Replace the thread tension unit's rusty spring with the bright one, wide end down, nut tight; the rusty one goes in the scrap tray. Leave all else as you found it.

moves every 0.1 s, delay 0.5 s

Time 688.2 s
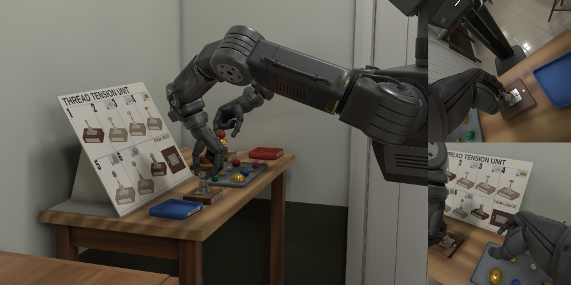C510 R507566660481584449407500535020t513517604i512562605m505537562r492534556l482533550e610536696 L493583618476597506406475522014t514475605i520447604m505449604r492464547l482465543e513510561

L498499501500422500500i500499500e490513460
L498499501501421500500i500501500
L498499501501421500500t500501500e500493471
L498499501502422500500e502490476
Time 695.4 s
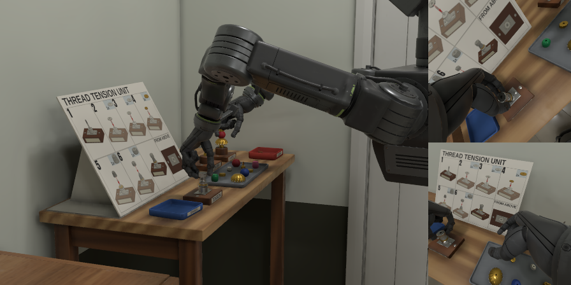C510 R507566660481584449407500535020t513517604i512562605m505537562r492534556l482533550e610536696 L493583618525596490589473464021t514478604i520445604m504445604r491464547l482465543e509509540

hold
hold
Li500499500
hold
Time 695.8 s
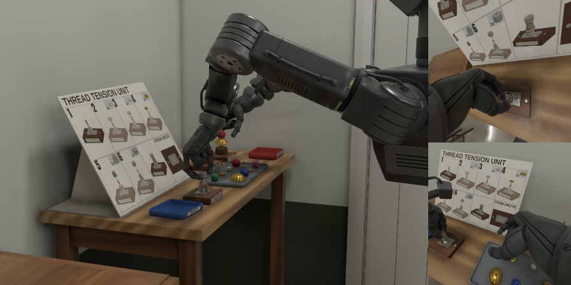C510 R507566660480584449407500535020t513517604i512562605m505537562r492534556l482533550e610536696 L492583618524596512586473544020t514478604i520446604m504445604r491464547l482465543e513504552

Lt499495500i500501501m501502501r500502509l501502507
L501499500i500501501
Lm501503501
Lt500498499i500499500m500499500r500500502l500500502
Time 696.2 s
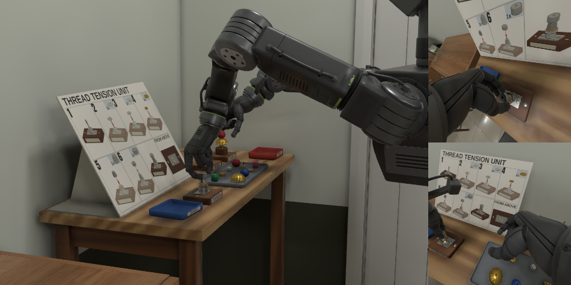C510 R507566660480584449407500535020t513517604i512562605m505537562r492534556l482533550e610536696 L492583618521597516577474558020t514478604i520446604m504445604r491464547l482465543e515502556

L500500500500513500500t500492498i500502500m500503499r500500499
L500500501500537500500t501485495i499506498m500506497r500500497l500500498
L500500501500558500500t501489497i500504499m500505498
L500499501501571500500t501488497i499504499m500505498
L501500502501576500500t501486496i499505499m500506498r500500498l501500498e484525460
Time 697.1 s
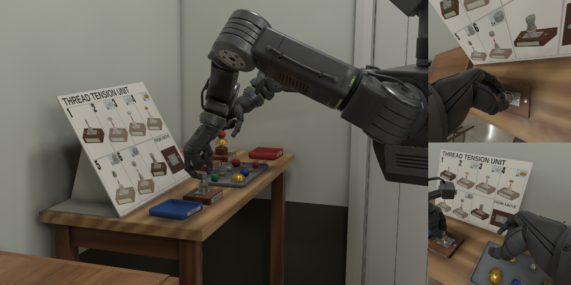C510 R508566660480583449407500535020t513517604i512562605m505537562r492534556l482533550e610536696 L493583618525597508592474530015t513474604i520446605m505447605r492466553l482467549e514503552

L503499501501577500500i499508497r500500498l500500498
L503500500501577500500e493529500
L503500500501578500500
L504500499501578500500t500483494r500499499l500499499e496520519
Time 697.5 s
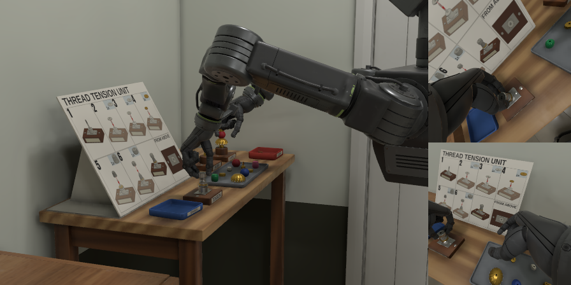C510 R507566660481584449407500535020t513517604i512562605m505537562r492534556l482533550e610536696 L493583618523596485582473449015t514474604i519446605m505447604r492466551l483467547e509510540

L504500499501578499500e498516526
L504500498501578499500e501503534
L504500498501579499500e506487540
L504500497500579500500t499483494i499507498r500499499l500499499e511474546
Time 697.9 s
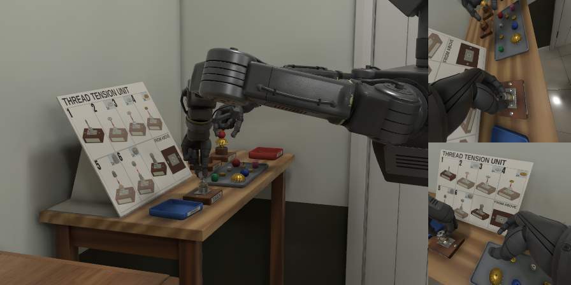C510 R507566660480584449407500536020t513517604i512562605m505537562r492534556l482533550e610536696 L493583618504596473512473405014t514474604i519446605m504447604r492466549l482467544e506520536

L503500497500579500500e521457555
L501499497500564500500e524457551
L500498498500540500500
Lt500480493i500504499m501504499r499499499
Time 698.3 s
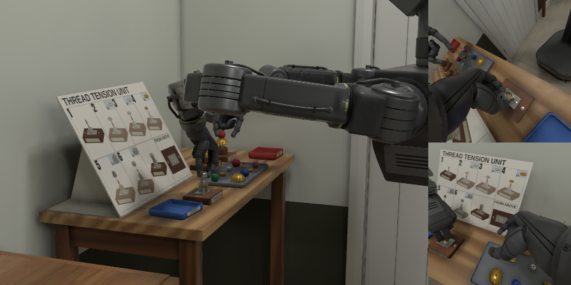C510 R507566660480584449407500536020t513517604i512562605m505537562r492534556l482533550e610536696 L493583618482596481433474430014t514474604i519446604m504447604r492466548l482466544e505525542

hold
hold
Lt499481493m500506497
Lt499486496i499504499m500505498
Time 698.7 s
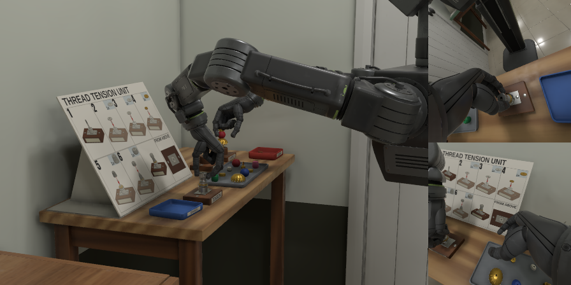C510 R507566660481584449407500535020t513517604i512562605m505537562r492534556l482533550e610536696 L493583618475597502403475506014t514476605i519448604m504449604r492465547l482465543e511513557

Lt500495499i500501500m500502500
L502499499499496501500t500501500i500499500m500499500
L501499500499475501500t500501500i500499500e494508489
L501500501500452501500t500501500i500498500m500498500e488515474
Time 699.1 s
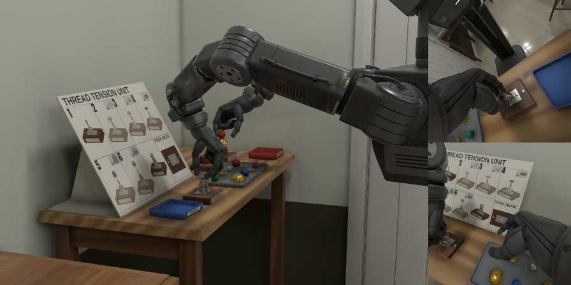C510 R507566660481584449407500535020t513517604i512562605m505537562r492534556l482533550e610536696 L493583618476597506406475522014t514475604i520447604m505448605r491464547l482465543e513510561

L500500501500434501500t500501500i500497500m500497500e485518463
L499499500500426500500t500501499e487516459
L499498501501422500500t500501499i500499500e490512459
L499498501501421500500m500498500r500500501l500500501
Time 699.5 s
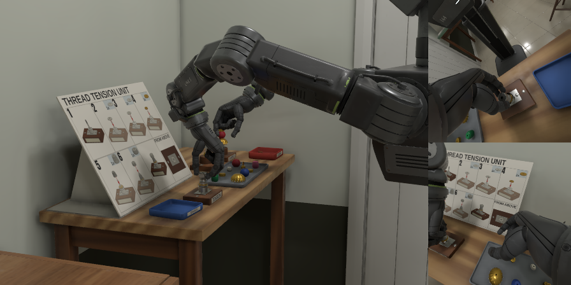C510 R507566660480584449407500535020t513517604i512562605m505537562r492534556l482533550e610536696 L493583618475597505405475519017t514477605i520446605m505447605r491464547l482465543e513510561

L499498501501421500500t500501500r500502502e500492471
L498499501502422500500e502489477
L498499500502422500500t499501500i500499500r500502503l501502503e502492482
L498499500502423501500r500500505e501496488
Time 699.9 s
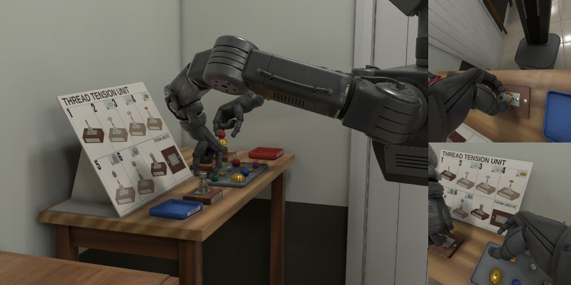C510 R507566660480584449407500535020t513517604i512562605m505537562r492534556l482533550e610536696 L493583618477596486416473452021t514478604i520444605m505444605r491464547l482465543e509514551

L499498500501423501500r500499504e502494497
L499498499501422501500r500500503l500500501e502495505
L499499499501422501500m500499501l500500501
L499499498501422501500i500499501r500500502l500500501
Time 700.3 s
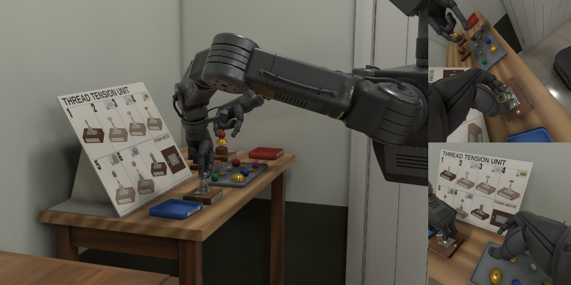C510 R507565660480584449407500535020t513517604i512562605m505537562r492534556l482533550e610536696 L493583618496596473486472405023t514479604i520444605m505443605r491466548l481465544e508513540

L499499497500422501500r500500502l500500501e507487531
L500499496500422501500l500500501e510484537
L500499496499422501500l501500501e511487540
L501499496499426501500l501500501e514486542
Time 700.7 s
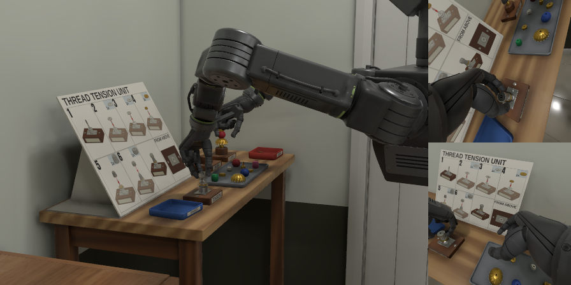C510 R507566660481584449407500535020t513517604i512562605m505537562r492534556l482533550e610536696 L493583618519596480565473429024t513480604i520443605m505443605r491466553l482467546e509511538

L502499497498446501500l501500501e512490533
Ll500500502
hold
hold
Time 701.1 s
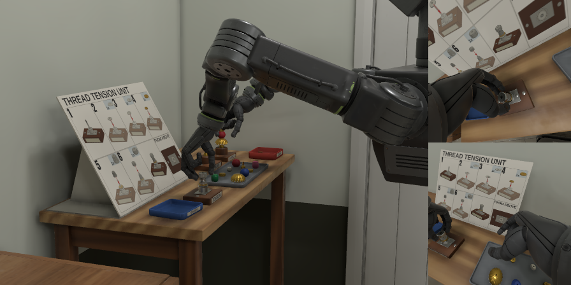C510 R507566660480584449407500535020t513517604i512562605m505537562r492534556l482533550e610536696 L493583618527596502596473506025t513480604i520442606m505442606r491466555l482467548e511507546

L501499499500499500500
hold
hold
hold
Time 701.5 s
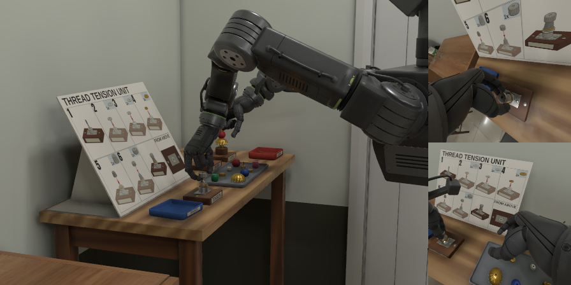C510 R507566660480584449407500535020t513517604i512562605m505537562r492534556l482533550e610536696 L493583618521597515578474557025t513480604i520442606m505442606r491466555l482467549e515503556

L500500499t500496501i500506500m500506500
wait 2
L501499499500504500500t500499499m500501499
L501499500500525500500t500492497i499505498m500504498l500500499
L500500501500549500500t501485495i498508497m500507497r500500497l501500498e495500481
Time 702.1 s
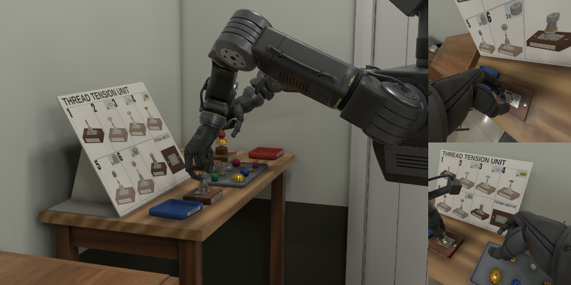C510 R507566660480584449407500535020t513517604i512562605m505537562r492534556l482533550e610536696 L493583618521597516577474558025t513480604i520442606m505442606r491466555l482467550e515502557

L501500502500567500500t501481494i498510496m500509496e489509469
L501499502501574500500l501500498e485519462
L502499502501577500500i499510497r500500498l501500498e483530459
L502499502501577500500r500500498
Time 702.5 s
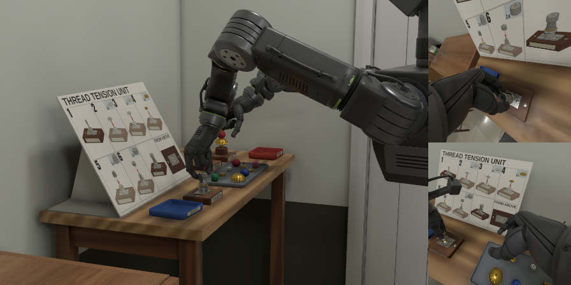C510 R507566660480584449407500535020t513517604i512562605m505537562r492534556l482533550e610536696 L492583618521597515579474556018t513477605i521447606m505446605r491466555l482467550e515503556

L502499501501578500500i498510497m499509497r500500498l500500498
L503499501501578500500
L503499501501578500500r500500498l500500498e492528487
L503500500501577500500
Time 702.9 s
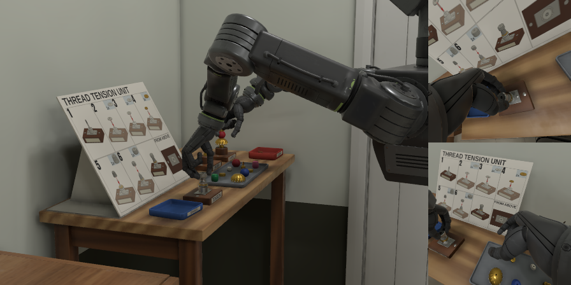C510 R507566660480584449407500535020t513517604i512562605m505537562r492534556l482533550e610536696 L493583618526596496596473489015t513475604i520448605m505447605r492466553l483467548e512505548

L503500499501577500500
L503500499501578499500r500499498l500499499e495526514
L503500498501578499500e497518522
L503500498501578498500t500484495m500508497e499511531
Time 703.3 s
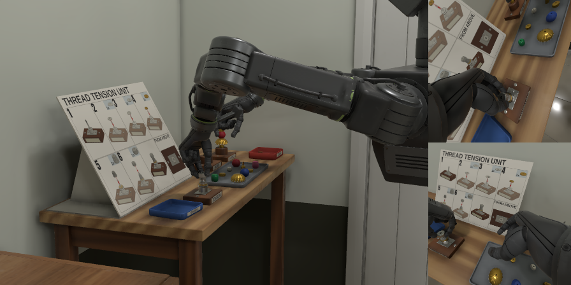C510 R507566660480584449407500536020t513517604i512562605m505537562r492534556l482533550e610536696 L493583618514596477552473419014t513475604i520448605m505447605r492466550l482467546e508514537

L503500497500578498500e503497538
L503500497500578499500e508481544
L503500497500578499500e516464551
L502499497500574499500t500485495i499508497m501507497r500499499l500499499e524455555
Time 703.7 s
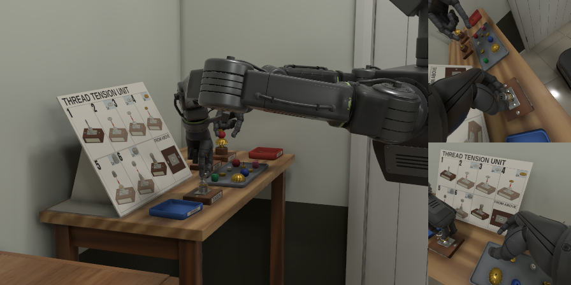C510 R508566660480584449407500536020t513517604i512562605m505537562r492534556l482533550e610536696 L493583618491596474470473409014t514475604i520447605m504448605r492466548l482467544e506523537

L500498497499553500500i499507498m501506498e522464544
Li499506498m500504498
Lm500505498r499499500
L500499499500503500500
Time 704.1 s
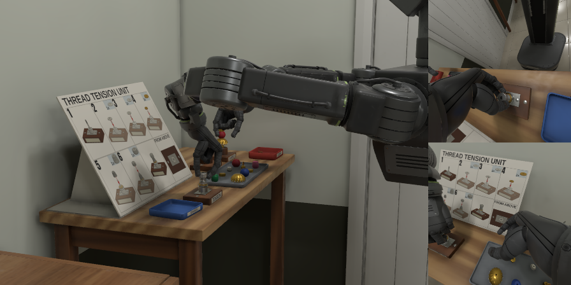C510 R507566660480584449407500536020t513517604i512562605m505537562r492534556l482533550e610536696 L493583618475597491409474467014t513475604i520448605m504448605r492466548l482466544e506523547

hold
hold
Lt500484495i498509497m499508497
Lt500492498i499504499m500504499
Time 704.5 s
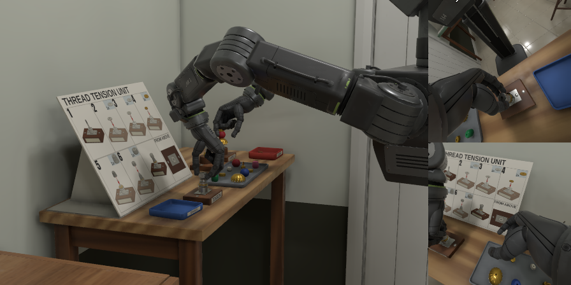C510 R508566660480583449406500535020t513517604i512562605m505537562r492534556l482533550e610536696 L493583618475597506406474520015t513475604i520448605m505448605r492465547l482465543e513511560

Lt500501500i501500500m501500500
L501500500500487500500i500499500m501499500e497505496
L501500501500463500500t500502500i500498500m500498500e490513481
L501500501500441500500t500502500i499498500m500498500e486516469
L500500501500429500500t500502500i500497500m500497500e486517461
L499499501500424500500t500502500e489513459
L499498501501422500500t500501500i500497500m500498500r500500501l500500501e492508462
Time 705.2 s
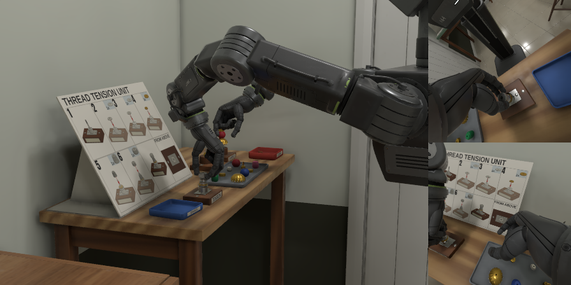C510 R507566660480584449407500535020t513517604i512562605m505537562r492534556l482533550e610536696 L493583618475597506406474522016t513476604i520447605m505447605r491464547l482465543e513510561

L499498501501422500500r500501504l501502502
L499498501502422500500r500501503l501502504e501490474
L499499501502422500500r501503504l500501503e503489480
L499499500502422500500r501502503l500500502e502493486
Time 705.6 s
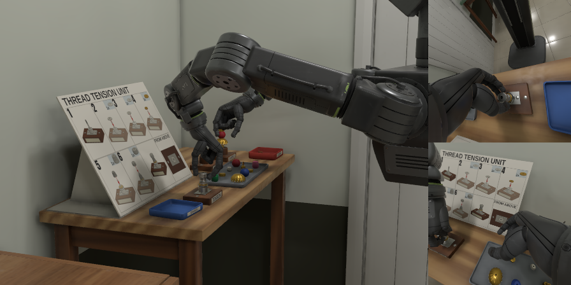C510 R507566660480584449407500535020t513517604i512562605m505537562r492534556l482533550e610536696 L493583618475596492408473471021t513478604i520445606m506444605r491464547l482465543e510514553

L499499500502423500500l500500501e502494493
L499498500501423500500r500500502l500500501e501497501
L499498499501422501500m499499500l500500501
L499499498501422501500l500500501
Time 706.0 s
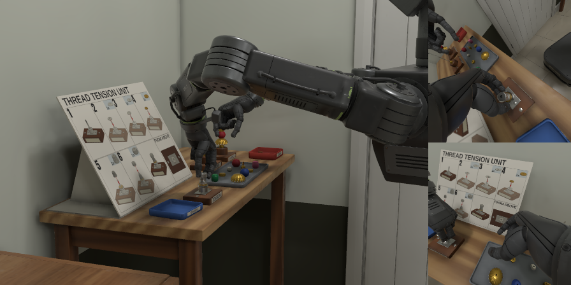C510 R507566660480584449407500535020t513517604i512562605m505537562r492534556l482533550e610536696 L492583618490596474465472410024t513479604i520442606m506443605r491465550l482467545e508513541

L499499497500422502500r500499502l501500503
L500499497500422501500e508487534
L500499497499421501500
L501499496499421501500e512488541
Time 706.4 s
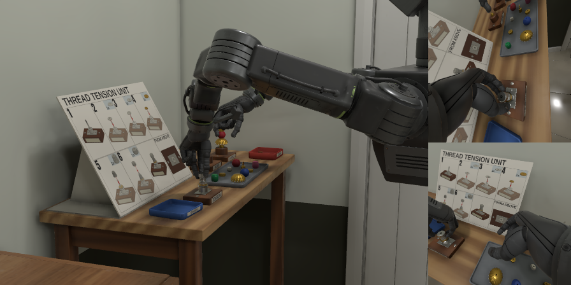C510 R507565660480584449407500535020t513517604i512562605m505537562r492534556l482533550e610536696 L493583618514596476547473416025t513479604i520442606m506442605r492467553l482467547e509511538

L502499496499435501500e513488538
L502499497499459501500e511490527
hold
hold
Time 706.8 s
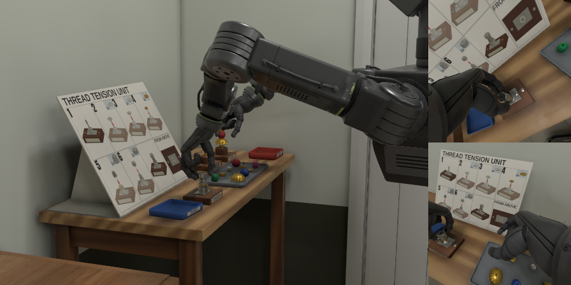C510 R507566660480584449407500535020t513517604i512562605m505537562r492534556l482533550e610536696 L493583618527596496595473484025t513479604i520442606m505442605r492466555l482467550e511507544

hold
hold
Lt500497500i500504500m500503500
Lt500495500i500506500m500505500
